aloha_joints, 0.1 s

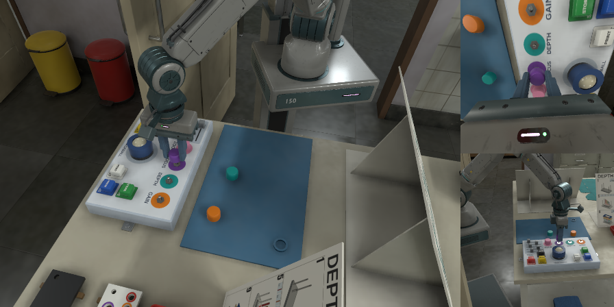R joints 30 40 -30 91 23 55 -45, 413 -431 73, 0 0 -100, -38 -92 0, 29. Torso joints 477. Camera 959 -401 645, -67 12 -73, 17 99 1
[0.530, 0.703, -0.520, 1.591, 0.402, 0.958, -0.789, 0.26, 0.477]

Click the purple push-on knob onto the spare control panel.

[0.533, 0.714, -0.513, 1.599, 0.409, 0.938, -0.793, 0.01, 0.477]
